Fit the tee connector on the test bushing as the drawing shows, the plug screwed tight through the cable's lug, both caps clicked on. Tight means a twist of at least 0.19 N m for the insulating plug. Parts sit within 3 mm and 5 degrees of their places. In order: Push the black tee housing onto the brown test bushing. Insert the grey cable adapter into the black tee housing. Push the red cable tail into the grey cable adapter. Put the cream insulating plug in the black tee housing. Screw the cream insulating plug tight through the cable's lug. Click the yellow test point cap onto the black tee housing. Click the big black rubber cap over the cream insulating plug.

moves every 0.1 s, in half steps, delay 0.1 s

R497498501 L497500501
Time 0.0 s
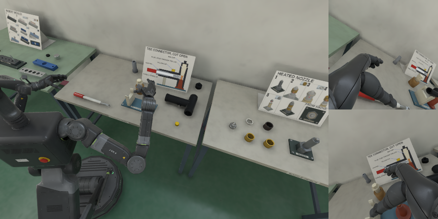C552 R471678434440546565568487572096t515488623i521606624m504606625r487607622l472604602e469708324 L326701465595530504502506400096t515512623i521394624m504394625r487393622l472396602e254741385

L507494500
L523484497
L542472495
L559462495500498500500
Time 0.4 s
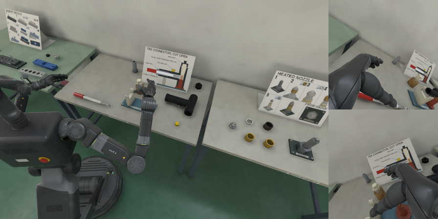C552 R470678434440546565568487572096t515488623i521606624m504606625r487607622l472604602e469708324 L329699465595530504502506400096t515512623i521394624m504394625r487393622l472396602e255740387

L556464495
L544470496
L524482498
hold
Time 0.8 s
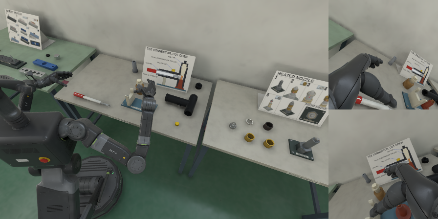C552 R471678434440546565568487572096t515488623i521606624m504606625r487607622l472604602e469708324 L340692464595530505503506400096t515512623i521394624m504394625r487393622l472396602e262739394

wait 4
L497498501
hold
hold
R496500502
R489508507
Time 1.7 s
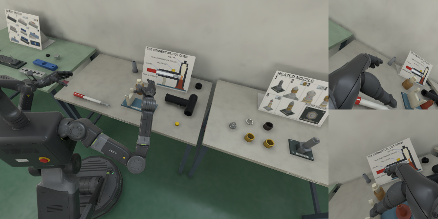C552 R471678434440546565568487572096t515488623i521606624m504606625r487607622l472604602e469708324 L340692464595530505503506400096t515512623i521394624m504394625r487393622l472396602e263739395

R476520514
R462538522500502500500
R451552532500504500500
R442558536
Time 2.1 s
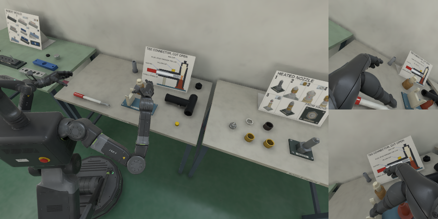C552 R466683437440546566569487572096t515488623i521606624m504606625r487607622l472604602e468709324 L340692464595530505503506400096t515512623i521394624m504394625r487393622l472396602e263738395

R438562538500504500500
R438562538
R438564538500502500500
R443558534500502500500
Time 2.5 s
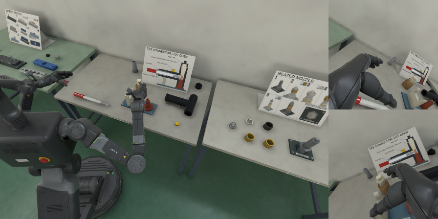C552 R454696445442546567570487570096t515488623i521606624m504606625r487607622l472604602e467711324 L340692464595530505503506400096t515512623i521394624m504394625r487393622l472396602e263738395

R451550529500504500500
R462538522
R472526516
R486514508e499504509
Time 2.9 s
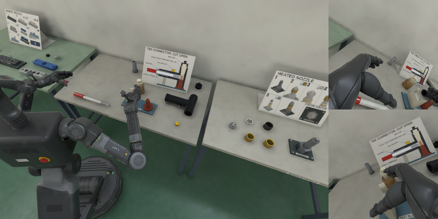C552 R444707452443545568572487569096t515488623i521606624m504606625r487607622l472604602e466717329 L340692464595530505503506400096t515512623i521394624m504394625r487393622l472396602e263738395

hold
hold
hold
hold
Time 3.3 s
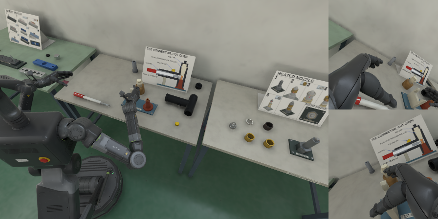C552 R442709453443545568572487569096t515488623i521606624m504606625r487607622l472604602e466718330 L340692464595530505503506400096t515512623i521394624m504394625r487393622l472396602e263738395

hold
R497496501
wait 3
R498494499 L497496501
R498484499e490508506 L498484499e481476501
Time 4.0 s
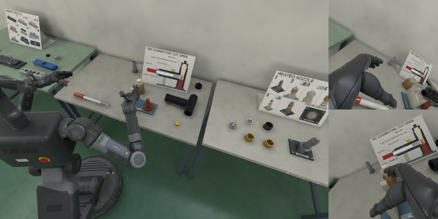C552 R442709453443545568572487569096t515488623i521606624m504606625r487607622l472604602e466718330 L340692464595530505503506400096t515512623i521394624m504394625r487393622l472396602e263739395

R498470499e482508508 L497470498e464452498
R497456498e481496510 L497458498e459434495
R497452498e484486512 L497452498e465428496
R498442499e486480515 L498442499e469424501
